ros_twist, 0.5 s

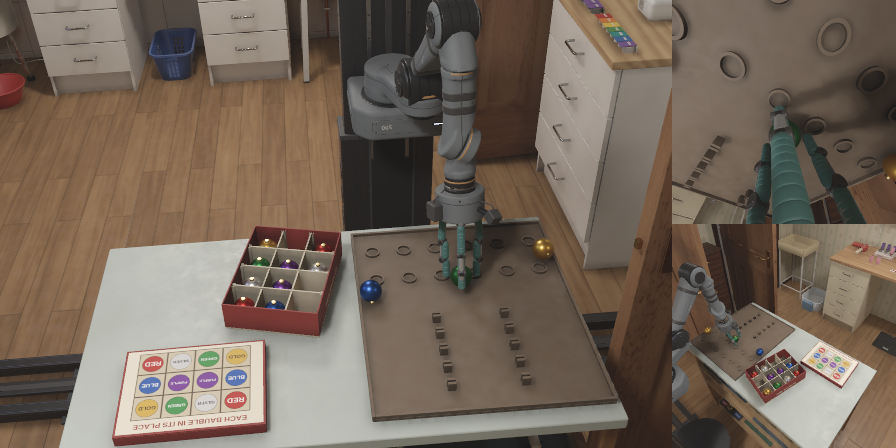R 537 90 36, 24 2 -97, -96 18 -23, 58. Base. Camera 1796 -216 1164, -79 3 -61, 7 100 -4

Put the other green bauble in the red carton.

twist: {linear: {x: 0.002, y: -0.009, z: 0.040}, angular: {x: 0.20, y: 0.38, z: 0.01}}
gripper: {position: 0.058}
cmd_vel: {linear: {x: 0.000, y: 0.000}, angular: {z: 0.000}}
